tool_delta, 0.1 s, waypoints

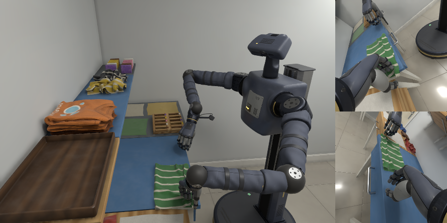R 96 704 1089, -9 100 -3, -43 -7 -90, 18, tips 16 32 123, 21 64 124, 4 65 125, -13 68 122, -28 70 109. L 88 714 708, 0 100 -7, 12 -7 -99, 40, tips 15 -19 124, 21 -74 125, 4 -74 126, -12 -75 122, -28 -77 109. Base. Camera 1556, -1 41 91, 100 2 0

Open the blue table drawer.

R514500499494498518508t500495501i500503501m500501501r500500500l500500500 L500500501501500500499t500500500i501501500m500501499r500501500l501500500 B500500500
